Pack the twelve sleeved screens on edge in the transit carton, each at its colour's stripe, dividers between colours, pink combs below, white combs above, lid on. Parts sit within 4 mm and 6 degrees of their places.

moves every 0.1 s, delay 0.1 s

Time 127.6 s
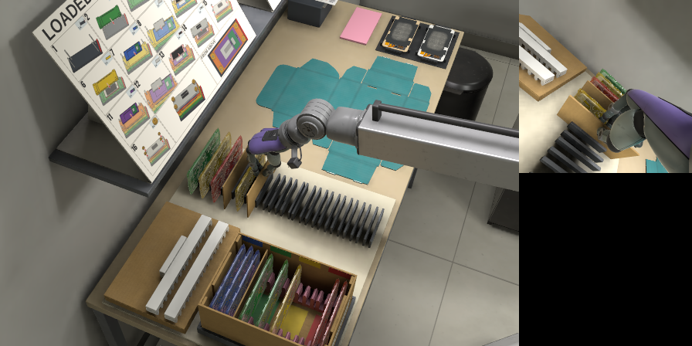C550 R499777481500600500407500536000t515542621i523560622m507556623r492530576l483531567e549723464

Rr500499496l501499496
Rr500499496l501499496
Rr500499496l501499496
Rm500492496r500499496l501500497
R502497500
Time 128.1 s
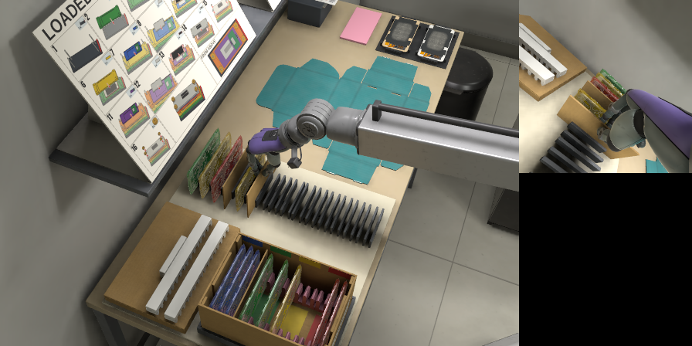C550 R499777481500600500407500536000t515543621i523559622m506556623r492529571l484530561e549723464

R502489500r500499496l500501499
R501480500
R502471499r500500496l500501499
R503466495
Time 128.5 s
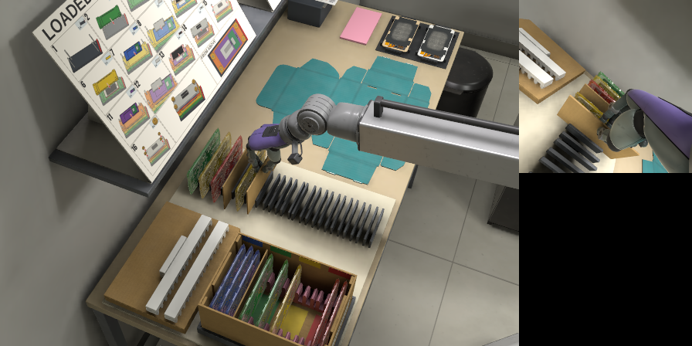C550 R499772481500600500407500536000t515542621i523559622m507556623r492528567l484530559e550720464

R507465483l500500499
R511465471500499500500t500508496i500497499r500500497l500500499
R515465462
R516464458
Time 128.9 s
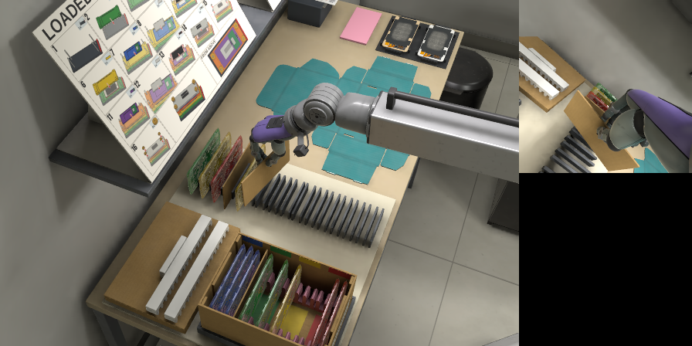C550 R502759473500600501406499535000t516543621i523560622m506554622r492528565l483531557e552708458

R515465457500499500500
R513468456
R511475454
R507482450499499499500
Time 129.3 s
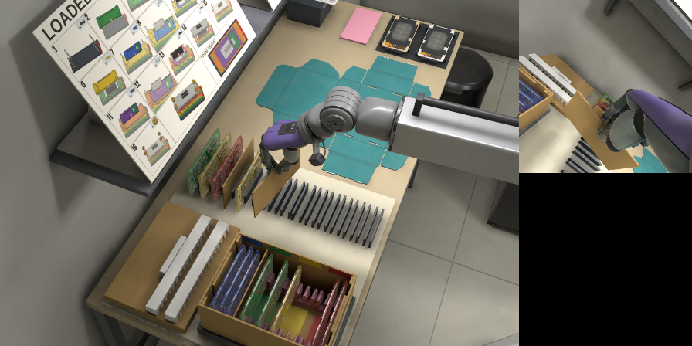C550 R508746456499600501406499535000t516543621i523560622m506554622r492528565l483531556e559697443

R503491446499498499500
R500497444
R499500443t499508497m499494498r499501498
R499501443500499500500
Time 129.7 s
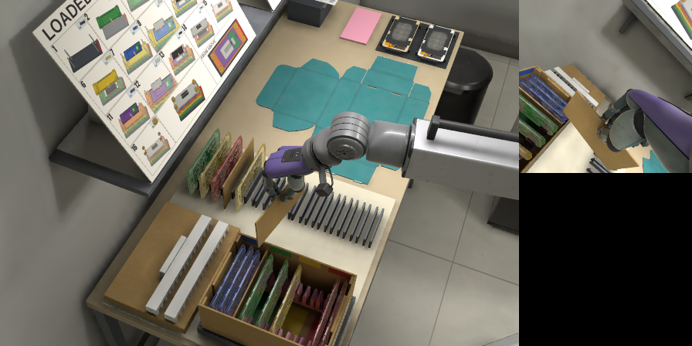C550 R508743434500600501406500533000t516543621i523560622m506554622r492528564l483531556e561693425

R499501443
R499501444499498500500
R499500449
R499500456
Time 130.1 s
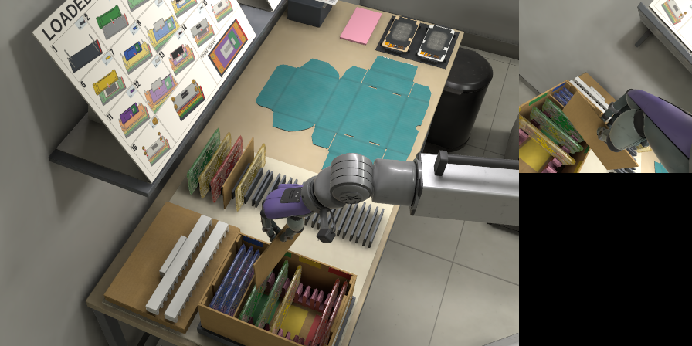C550 R508744412500600501405500531000t516542621i523559622m506554623r492529564l483531556e560694406

R500500466
R500500476
R501500487
hold
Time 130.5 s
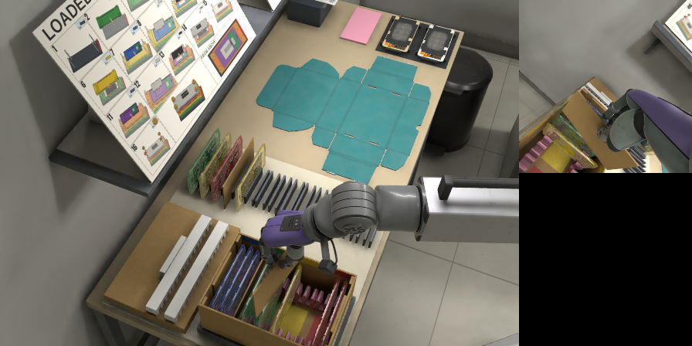C550 R507744399500600500405500531000t516542621i523559622m506554623r492529564l483531556e560694394

R501499500
R501498501500499501500
Rt498508497m500494497
hold
